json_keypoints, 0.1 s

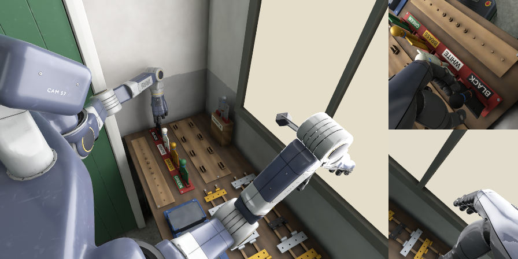R 581 -198 1259, 0 0 -100, 100 0 0, 96, tips 15 -12 123, 21 106 124, 4 106 125, -13 107 122, -28 104 102. L 485 576 987, 15 38 -91, 33 85 40, 31, tips 15 -24 124, 24 -70 125, 6 -70 125, -10 -41 65, -21 -40 59. Base. Camera 111 -338 1749, 42 63 -66, 83 -55 0
{"right": {"points": [581.7, -197.8, 1378.7, 523.5, -198.1, 1258.8, 639.5, -198.1, 1258.6], "thumb": [15.0, -12.1, 123.1], "index": [21.1, 105.7, 124.2], "middle": [4.0, 106.3, 125.3], "ring": [-12.5, 106.7, 121.6], "little": [-28.1, 104.4, 102.2]}, "left": {"points": [467.6, 531.0, 1096.4, 493.5, 598.0, 997.1, 476.7, 554.5, 976.4], "thumb": [15.5, -24.0, 124.3], "index": [24.1, -70.0, 125.5], "middle": [5.9, -70.0, 124.7], "ring": [-9.9, -41.1, 65.4], "little": [-21.4, -39.7, 58.8]}, "base": [0.0, 0.0, 0.000]}

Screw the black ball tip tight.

{"right": {"points": [581.8, -197.7, 1378.7, 523.6, -198.0, 1258.8, 639.6, -198.0, 1258.5], "thumb": [14.9, -12.0, 123.1]}, "left": {"points": [467.1, 531.3, 1105.9, 493.0, 598.3, 1006.5, 476.3, 555.0, 985.9], "thumb": [15.5, -24.3, 124.2], "index": [24.1, -69.7, 125.5], "middle": [5.9, -70.5, 124.7], "ring": [-9.9, -40.2, 65.8], "little": [-21.4, -38.7, 59.7]}, "base": [0.1, 0.0, 0.000]}
